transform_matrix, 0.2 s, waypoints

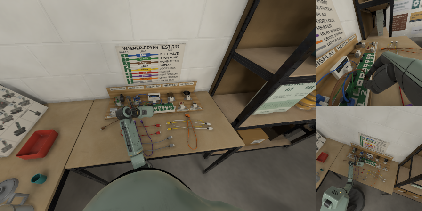R 667 -107 897, 67 -15 -73, -26 -96 -5, 3, tips 22 40 148, 21 70 150, 8 55 75, -13 52 67. Base. Head -17 46. Camera 107 -24 1516, 67 -20 -72, -29 -96 0
matrix: 0.693 -0.263 0.671 0.667 -0.222 -0.964 -0.149 -0.107 0.686 -0.046 -0.726 0.897; gripper: 0.003; thumb: 0.022 0.040 0.148; index: 0.021 0.070 0.150; middle: 0.008 0.055 0.075; ring: -0.013 0.052 0.067
base: 0.000 0.000 0.000
head: -0.296 0.800

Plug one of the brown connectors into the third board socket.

matrix: 0.694 -0.263 0.671 0.667 -0.222 -0.964 -0.149 -0.107 0.685 -0.046 -0.727 0.897; gripper: 0.000; thumb: 0.023 0.051 0.145; index: 0.023 0.061 0.147; middle: 0.008 0.054 0.075
